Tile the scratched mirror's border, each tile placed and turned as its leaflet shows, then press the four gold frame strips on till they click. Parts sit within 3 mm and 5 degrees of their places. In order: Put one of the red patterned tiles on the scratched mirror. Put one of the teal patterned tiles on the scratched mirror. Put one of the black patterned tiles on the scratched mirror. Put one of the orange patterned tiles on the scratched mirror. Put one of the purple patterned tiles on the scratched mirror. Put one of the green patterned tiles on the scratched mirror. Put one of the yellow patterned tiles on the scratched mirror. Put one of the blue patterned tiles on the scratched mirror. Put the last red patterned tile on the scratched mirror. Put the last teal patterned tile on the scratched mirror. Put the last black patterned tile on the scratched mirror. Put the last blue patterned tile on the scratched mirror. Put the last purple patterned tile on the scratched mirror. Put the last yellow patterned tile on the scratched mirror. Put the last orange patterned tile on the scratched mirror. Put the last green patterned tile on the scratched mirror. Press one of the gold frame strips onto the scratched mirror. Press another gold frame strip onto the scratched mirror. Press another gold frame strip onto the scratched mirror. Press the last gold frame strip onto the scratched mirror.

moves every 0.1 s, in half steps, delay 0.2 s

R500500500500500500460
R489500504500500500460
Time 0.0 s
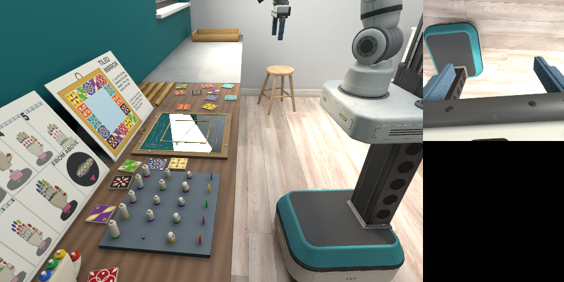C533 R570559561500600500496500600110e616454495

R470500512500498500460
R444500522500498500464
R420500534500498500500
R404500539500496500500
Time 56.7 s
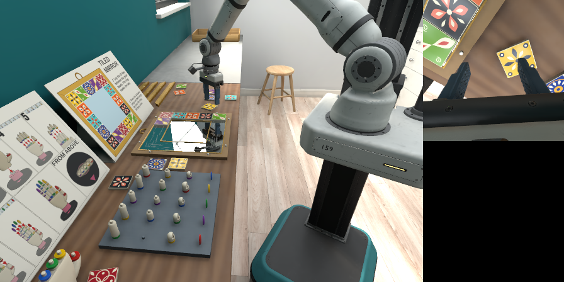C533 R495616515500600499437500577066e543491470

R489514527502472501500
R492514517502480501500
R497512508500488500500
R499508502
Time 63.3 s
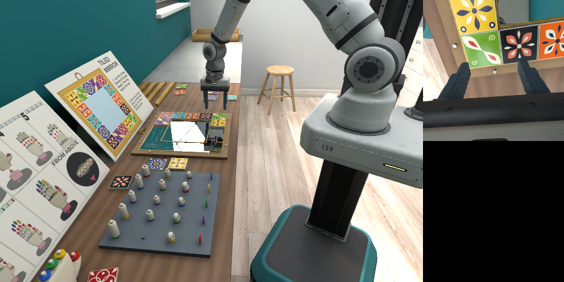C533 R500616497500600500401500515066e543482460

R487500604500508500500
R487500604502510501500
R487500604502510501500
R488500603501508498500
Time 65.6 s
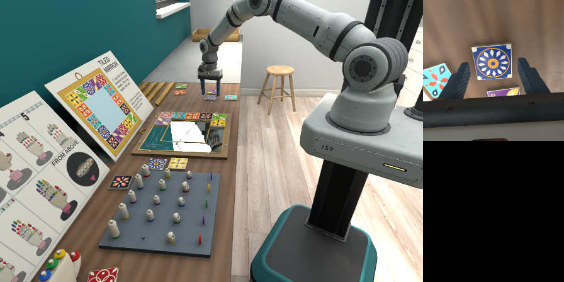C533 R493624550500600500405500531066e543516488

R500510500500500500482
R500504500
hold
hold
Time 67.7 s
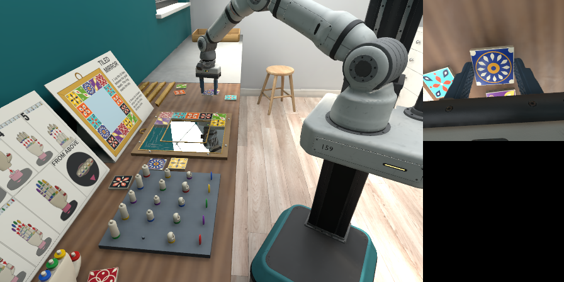C533 R490618545500600500404500529055e542511484

R446498407500492500500
R446500407498492499500
R446500410497494500500
R446500410499494502500
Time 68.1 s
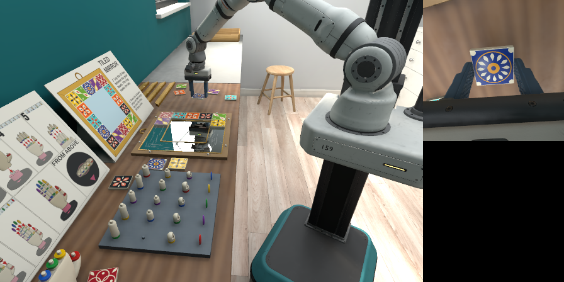C533 R479616526500600501403500524055e536504474

R447498408500494500500
R446498407500492500500
R445500408500492500500
R443500410500494500500
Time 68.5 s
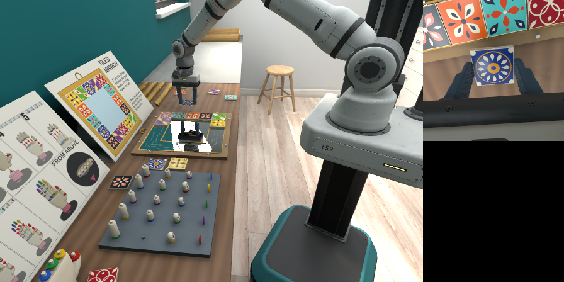C533 R468616507500600500402500519055e529502464

R443500410500494500500
R446500410499492502500
R448500411499492502500
R453500420500494500500
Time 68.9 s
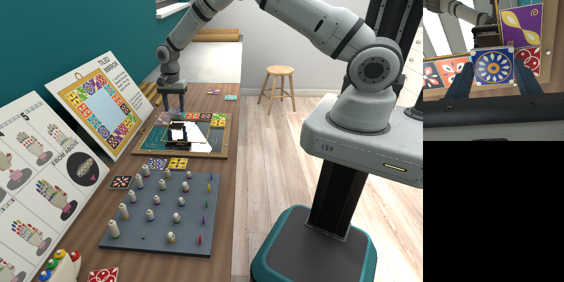C533 R458616490500600501401500515055e523502454

R460500431498496499500
R473500453
R483500474499498502500
R491500488
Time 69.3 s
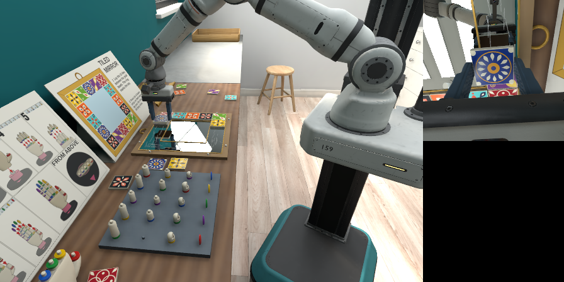C533 R446616471501600500400501510055e517504445

hold
hold
hold
R502512501
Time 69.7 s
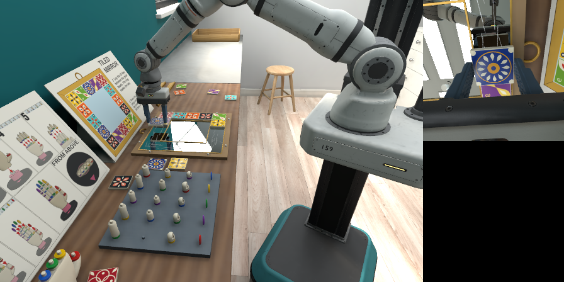C533 R444616467500600500400500509055e516505443

R503524500
R503528500
R500522500
R500516500
R500514500
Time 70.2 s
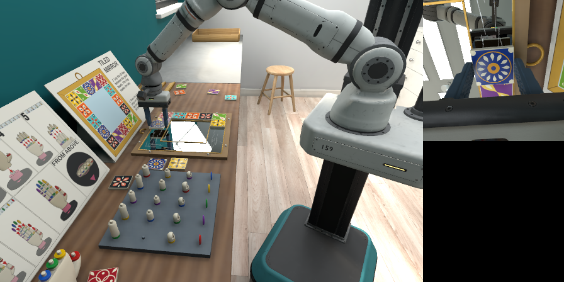C533 R444620467500600500400500509055e515507443

R500512500
R500508500
hold
hold
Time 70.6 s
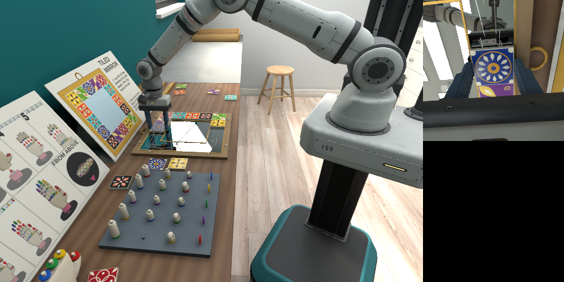C533 R444623467500600500400500509055e515509443

R500500500500500500511
hold
hold
hold
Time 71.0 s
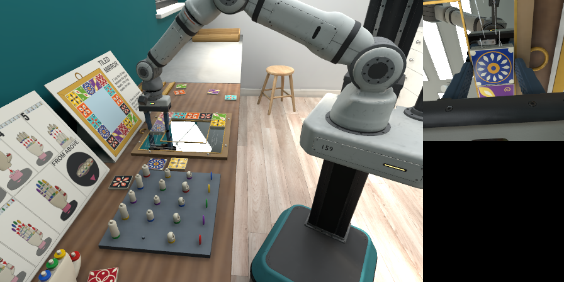C533 R444624467500600500400500509063e514509443

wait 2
R500480500500496500500
R499458494500492500500
R500434474500482500500
R501428450500472500500
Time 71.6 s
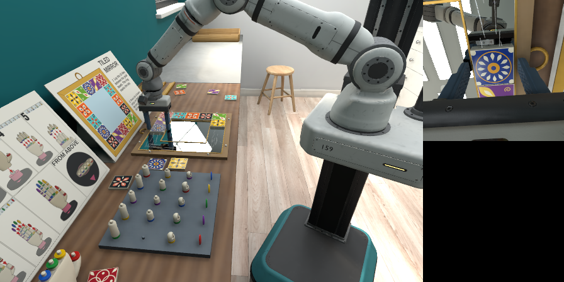C533 R444624467500600500400500508066e515509443

R500440422500466500500
R502462403500466500500
R503484393500464500500
R501494392498464499500
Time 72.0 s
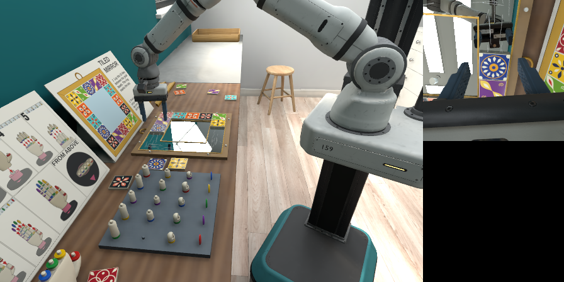C533 R444609458500600500401500490066e518498437

R501498392498464499500
R499500390500466500500
R502500390500464500500
R501498389500464500500
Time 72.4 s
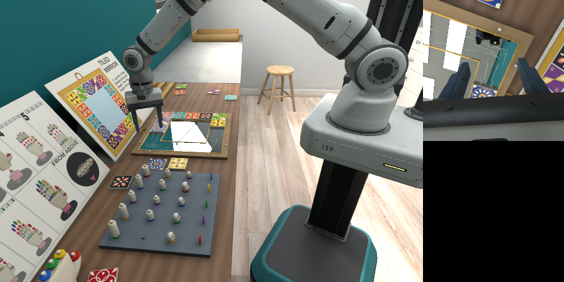C533 R444607435500600500406500465066e519494425

R501500392498466499500
R501500392498466499500
R501500392500464500500
R502500390499464502500
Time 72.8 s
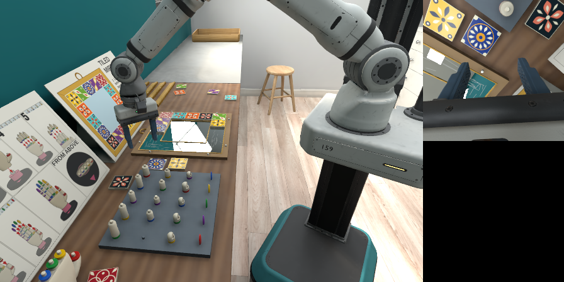C533 R445607412500600500418500442066e519492413

R502500390499464502500
R501500392498464499500
R499498390498466499500
R502500390500466500500
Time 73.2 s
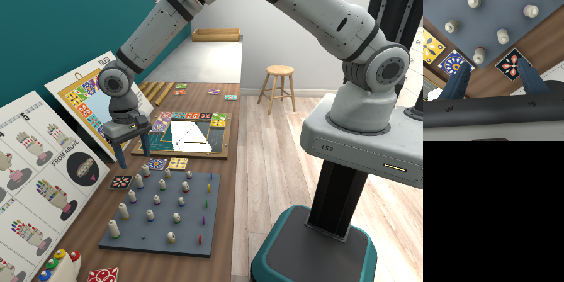C533 R445607389500600500436500423066e519493401

R502500390500464500500
R501500392500464500500
R499500390497466500500
R501500392497466500500
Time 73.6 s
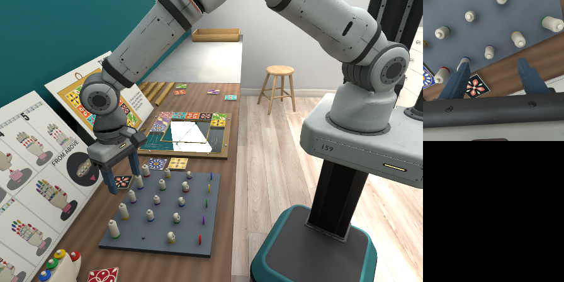C533 R445607366500600501458501409066e519497388

R502500390500464500500
R501502392500464500500
R501512392500464500500
R500524399499466502500
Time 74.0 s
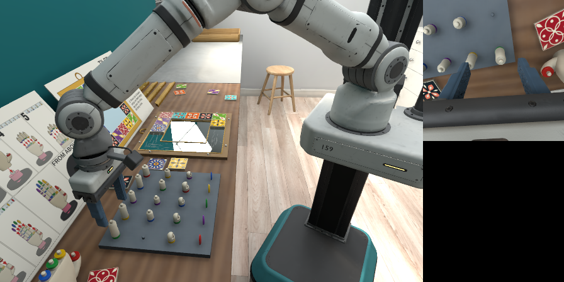C533 R446607343500600500483500402066e520504377

R501542417499468502500
R500552442498472499500
R501548470498480499500
R500534487499488502500
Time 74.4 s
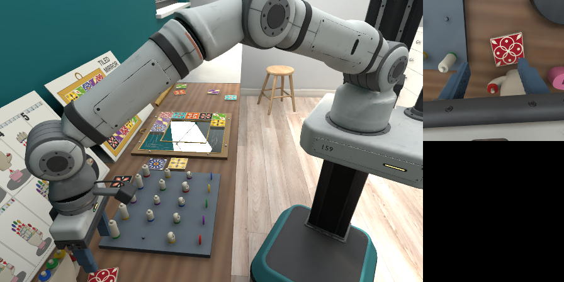C533 R446611324500600500505501400066e519516365

R500514497
hold
hold
hold
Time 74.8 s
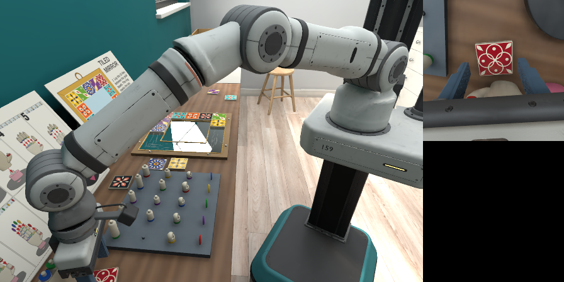C533 R446620318500600500518500402066e518524363

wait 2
R500516497
R498530496
R498534496
R498526499
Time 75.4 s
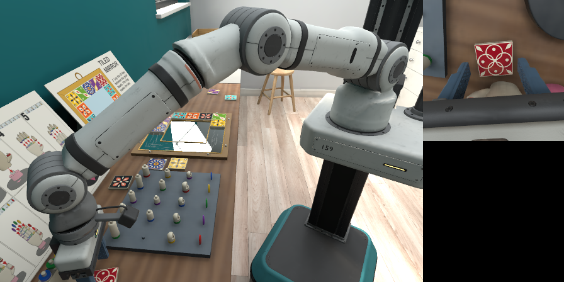C533 R446622318500600500518500402066e518524363

R500516500
R500510500500500500482
hold
R500502500
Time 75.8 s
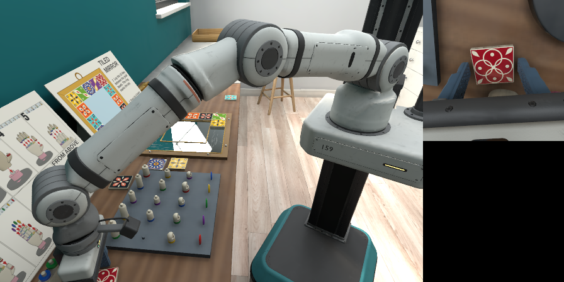C533 R445626317500600500518500402066e517529362

R500500500
hold
hold
R500500500500500500492
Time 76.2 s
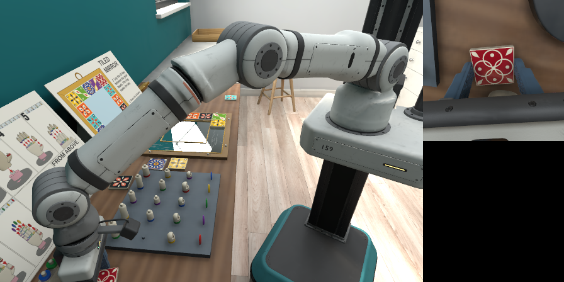C533 R445627317500600500518500402055e517530362

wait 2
R502480501
R503458505
R518434522
R535428546500504500500
R553442569500516500500
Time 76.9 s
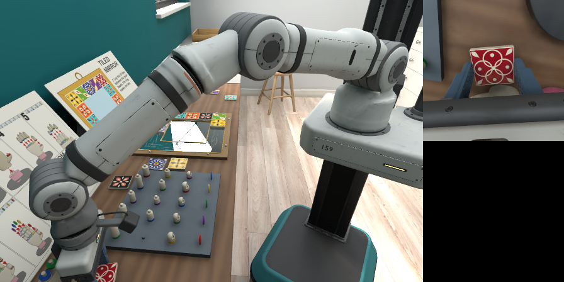C533 R446623317500600500518500402055e518526362

R564466583500530497500
R569486587500538497500
R569494590501540498500
R568498591503540500500
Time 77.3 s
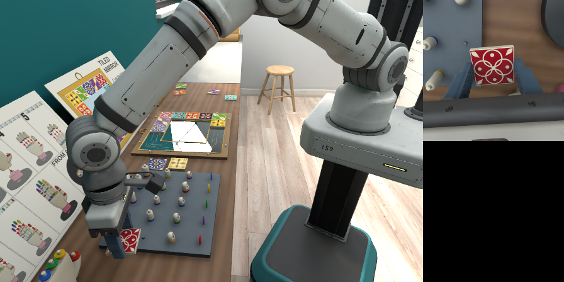C533 R455612330500600499507500400055e524503369

R564500593501538498500
R559500597501538498500
R551500601500538500500
R544498603500538500500
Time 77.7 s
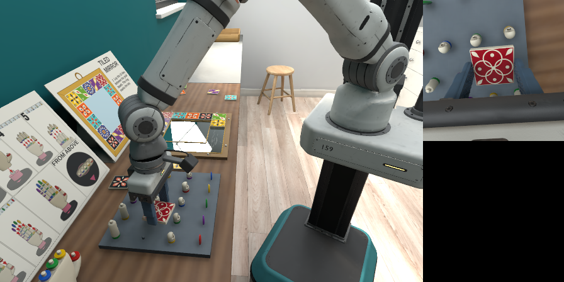C533 R471612352500600500475500403055e530488379

R539498606501540498500
R535500608501540498500
R529500609501538498500
R527498608502538501500
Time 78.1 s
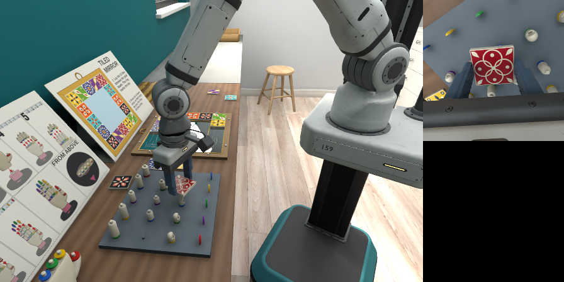C533 R479612371500600499452499412055e533480390

R529498609503538500500
R529498609501538498500
R526500609500538500500
R526500609500538500500
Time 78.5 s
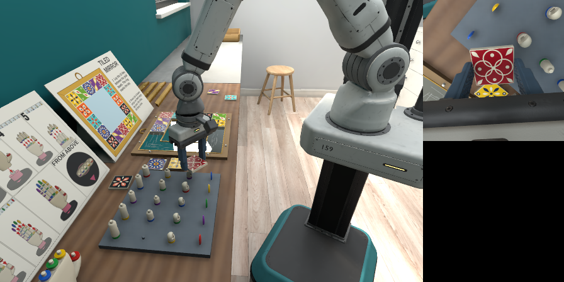C533 R485611393500600500429500429055e535475402

R528500611503538500500
R526500609503538500500
R523500610501538498500
R523498610500540500500
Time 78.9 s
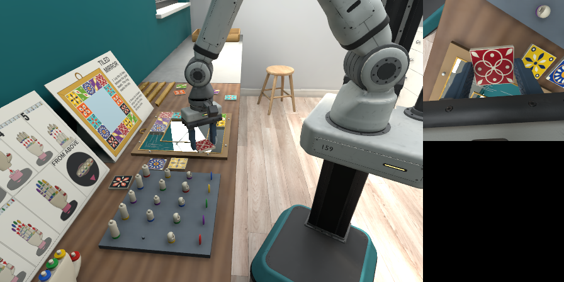C533 R492612420500600500411500455055e537472416

R525498611500540500500
R525500611503538500500
R523502607503536500500
R519510593501534498500
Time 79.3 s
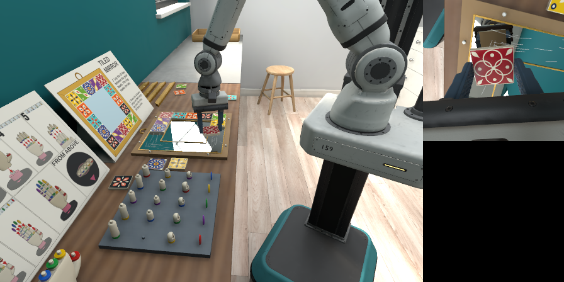C533 R496611440500600499402500479055e540472429

R515520578501530498500
R509524547501520498500
R504522521502510501500
R500512503502504501500
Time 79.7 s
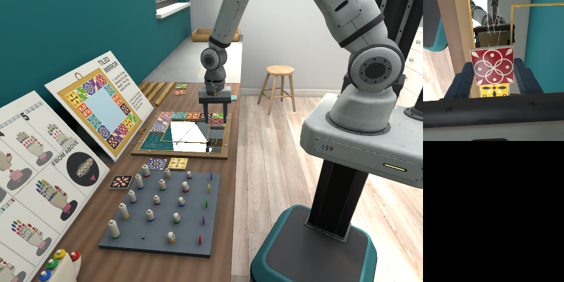C533 R501614461501600500400501505055e541474441

R500504500500502500500
hold
hold
R500512500
